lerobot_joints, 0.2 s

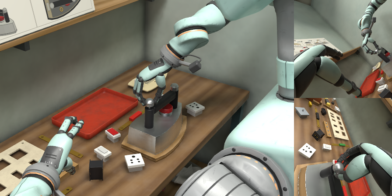R joints 129 80 -117 132 -115 40 -144, 457 -144 145, 1 -1 -100, 75 66 0, 16, tips 12 25 104, 20 54 105, 4 52 105. L joints 29 79 -32 126 11 23 49, 447 138 166, 34 -78 -53, -22 48 -85, 81, tips 13 10 103, 18 -89 104, 3 -90 105. Torso joints 173. Base. Camera -43 596 650, 49 -72 -49, -82 -58 3
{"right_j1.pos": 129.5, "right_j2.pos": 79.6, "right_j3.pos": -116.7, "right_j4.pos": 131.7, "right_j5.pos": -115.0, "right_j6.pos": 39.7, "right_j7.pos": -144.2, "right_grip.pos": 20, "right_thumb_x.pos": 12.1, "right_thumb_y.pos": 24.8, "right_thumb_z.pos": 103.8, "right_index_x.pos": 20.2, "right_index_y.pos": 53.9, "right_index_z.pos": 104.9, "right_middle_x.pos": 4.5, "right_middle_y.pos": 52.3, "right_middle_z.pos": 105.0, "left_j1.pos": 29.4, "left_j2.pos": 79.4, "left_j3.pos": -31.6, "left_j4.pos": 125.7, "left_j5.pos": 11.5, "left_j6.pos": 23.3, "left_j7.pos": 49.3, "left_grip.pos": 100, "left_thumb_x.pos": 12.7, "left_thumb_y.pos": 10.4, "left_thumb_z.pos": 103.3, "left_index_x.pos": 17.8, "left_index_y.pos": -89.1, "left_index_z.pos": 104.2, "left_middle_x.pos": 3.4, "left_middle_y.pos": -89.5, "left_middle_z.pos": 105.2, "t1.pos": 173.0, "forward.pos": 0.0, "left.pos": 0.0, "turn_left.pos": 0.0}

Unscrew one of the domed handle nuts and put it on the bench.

{"right_j1.pos": 129.7, "right_j2.pos": 79.7, "right_j3.pos": -116.6, "right_j4.pos": 131.7, "right_j5.pos": -114.5, "right_j6.pos": 40.0, "right_j7.pos": -144.3, "right_grip.pos": 1, "right_thumb_x.pos": 14.1, "right_thumb_y.pos": 38.8, "right_thumb_z.pos": 99.8, "right_index_x.pos": 19.2, "right_index_y.pos": 47.9, "right_index_z.pos": 102.9, "right_middle_x.pos": 5.4, "right_middle_y.pos": 45.2, "right_middle_z.pos": 101.5, "left_j1.pos": 29.4, "left_j2.pos": 79.4, "left_j3.pos": -31.6, "left_j4.pos": 125.7, "left_j5.pos": 11.4, "left_j6.pos": 23.4, "left_j7.pos": 49.2, "left_grip.pos": 100, "left_thumb_x.pos": 12.7, "left_thumb_y.pos": 10.3, "left_thumb_z.pos": 103.3, "left_index_x.pos": 17.8, "left_index_y.pos": -89.0, "left_index_z.pos": 104.3, "left_middle_x.pos": 3.4, "left_middle_y.pos": -89.5, "left_middle_z.pos": 105.2, "t1.pos": 173.0, "forward.pos": 0.0, "left.pos": -0.1, "turn_left.pos": 0.0}
